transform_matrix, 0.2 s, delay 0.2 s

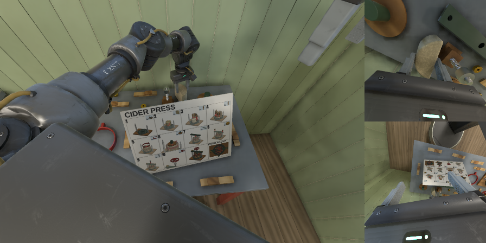R 419 -61 563, 0 0 -100, -84 54 0, 110. L 673 334 85, 0 0 -100, -79 61 0, 50. Base. Camera 114 34 684, 50 27 -82, 47 -88 0
right matrix: -0.537 -0.844 -0.001 0.419 -0.844 0.537 -0.003 -0.061 0.003 -0.001 -1.000 0.563; gripper: 0.110
left matrix: -0.609 -0.793 -0.004 0.673 -0.793 0.609 -0.004 0.334 0.005 0.001 -1.000 0.085; gripper: 0.050
base: 0.000 0.000 0.000

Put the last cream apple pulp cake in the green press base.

right matrix: -0.537 -0.844 -0.001 0.419 -0.844 0.537 -0.004 -0.061 0.004 -0.001 -1.000 0.563
left matrix: -0.543 -0.839 0.032 0.661 -0.839 0.540 -0.064 0.347 0.037 -0.062 -0.997 0.171; gripper: 0.044
